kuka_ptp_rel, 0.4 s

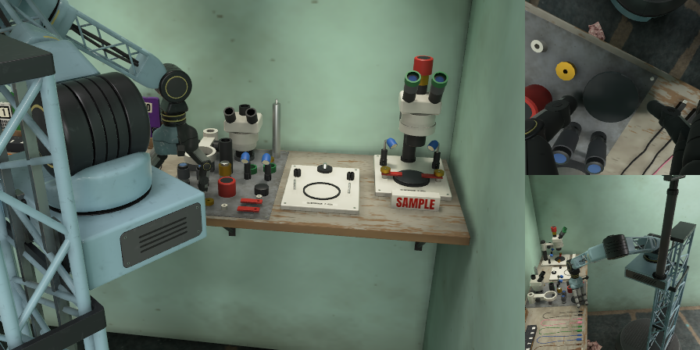R joints -89 68 -59 116 -98 -54 11, 474 393 41, 0 0 -100, -87 50 1, 102, tips 0 -64 176, 30 122 159, 0 61 178, -30 122 159. Torso joints 605. Base. Camera -305 -753 717, 62 66 -43, 73 -69 -1

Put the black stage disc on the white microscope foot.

PTP_REL {A1 0.50, A2 0.75, A3 1.03, A4 -0.37, A5 1.00, A6 0.64, A7 -0.44}
GRIP(102.1)
